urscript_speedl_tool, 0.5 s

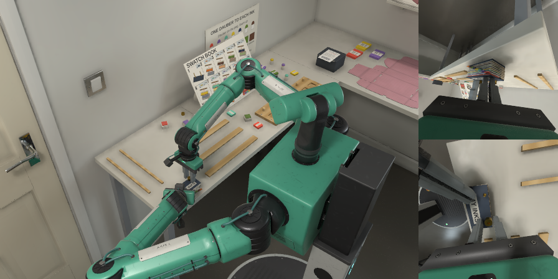R -81 1203 1081, 1 100 -1, -75 1 66, 25. L -104 1202 1011, 8 61 79, -100 1 9, 4. Base. Camera 2055, 0 68 74, 100 0 0

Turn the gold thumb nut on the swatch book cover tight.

speedl(in_tool([0.000, 0.000, -0.001, -0.01, 0.00, -0.64]), a=5) # right
rq_move(197) # right
speedl(in_tool([0.000, 0.000, 0.000, 0.00, 0.00, 0.00]), a=5) # left
rq_move(239) # left
set_base([0.000, 0.000, 0.000])
